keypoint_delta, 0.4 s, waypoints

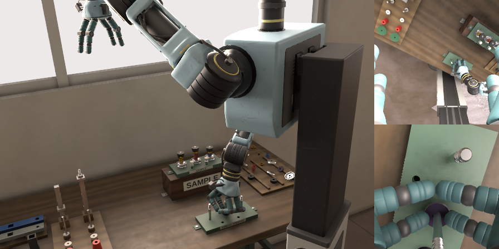R 77 750 1014, -26 94 -20, -62 -1 79, 0, tips 19 -9 106, 19 7 105, -19 16 109, -19 -15 109. L -274 171 1113, 0 100 0, 60 0 80, 112, tips 19 66 131, 19 -66 131, -19 -66 131, -19 66 131. Base. Camera 777, -2 37 93, 100 5 0

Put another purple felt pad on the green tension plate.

R500507500516499480484499522t500488503i500514504m500506500r500493500 L500500500 B500500500
